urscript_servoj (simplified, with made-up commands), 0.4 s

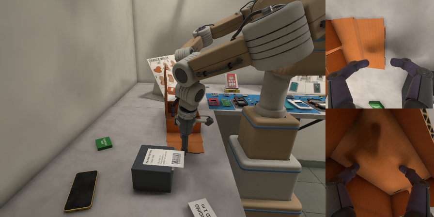R joints 69 -1 -103 62 -60 -15 13, 401 -44 18, 9 12 -99, -73 68 1, 90, tips 0 -54 145, 0 52 146. L joints 66 39 -94 85 -55 -8 43, 396 226 35, 6 -28 -96, -3 96 -28, 43, tips 0 30 130, 0 -30 130. Torso joints 594. Base. Camera 414 800 412, 9 -92 -38, -100 -9 -1
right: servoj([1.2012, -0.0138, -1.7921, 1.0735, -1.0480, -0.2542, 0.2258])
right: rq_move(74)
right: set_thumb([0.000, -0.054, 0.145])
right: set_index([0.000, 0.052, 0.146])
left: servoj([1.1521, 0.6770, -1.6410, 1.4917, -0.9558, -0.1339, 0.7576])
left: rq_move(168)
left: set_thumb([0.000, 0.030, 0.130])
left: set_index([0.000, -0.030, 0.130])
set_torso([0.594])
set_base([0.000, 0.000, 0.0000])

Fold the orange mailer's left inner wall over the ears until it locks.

right: servoj([1.1879, -0.0116, -1.8004, 1.0641, -1.0421, -0.2503, 0.2175])
right: rq_move(105)
right: set_thumb([0.000, -0.050, 0.146])
right: set_index([0.000, 0.050, 0.147])
left: servoj([1.0947, 0.6123, -1.6546, 1.4012, -0.8987, -0.1534, 0.7182])
set_base([0.000, 0.000, -0.0002])
